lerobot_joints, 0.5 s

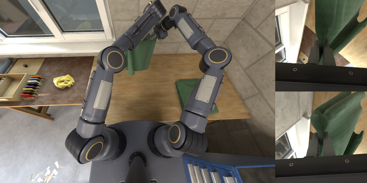R joints 16 59 57 45 -46 67 -96, 721 -135 1147, 39 46 -80, -80 -25 -54, 8. L joints -31 70 26 24 -77 98 -33, 658 -12 1184, 40 46 -80, -80 -25 -54, 7. Torso joints 589. Base. Head -2 61. Camera 41 -5 1584, 48 -2 -88, -4 -100 0
{"right_j1.pos": 15.8, "right_j2.pos": 58.7, "right_j3.pos": 57.3, "right_j4.pos": 45.2, "right_j5.pos": -45.6, "right_j6.pos": 66.9, "right_j7.pos": -96.2, "right_grip.pos": 7, "left_j1.pos": -31.1, "left_j2.pos": 70.1, "left_j3.pos": 26.1, "left_j4.pos": 24.4, "left_j5.pos": -77.3, "left_j6.pos": 98.4, "left_j7.pos": -33.3, "left_grip.pos": 6, "t1.pos": 588.6, "forward.pos": 0.0, "left.pos": 0.0, "turn_left.pos": 0.0, "pan.pos": -2.4, "tilt.pos": 60.9}

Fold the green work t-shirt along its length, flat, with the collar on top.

{"right_j1.pos": 14.2, "right_j2.pos": 56.4, "right_j3.pos": 55.6, "right_j4.pos": 47.6, "right_j5.pos": -50.5, "right_j6.pos": 65.7, "right_j7.pos": -94.9, "right_grip.pos": 5, "left_j1.pos": -26.8, "left_j2.pos": 64.0, "left_j3.pos": 28.6, "left_j4.pos": 37.0, "left_j5.pos": -74.9, "left_j6.pos": 92.1, "left_j7.pos": -24.2, "left_grip.pos": 4, "t1.pos": 587.1, "forward.pos": 0.0, "left.pos": 0.1, "turn_left.pos": 0.0, "pan.pos": -2.5, "tilt.pos": 60.9}
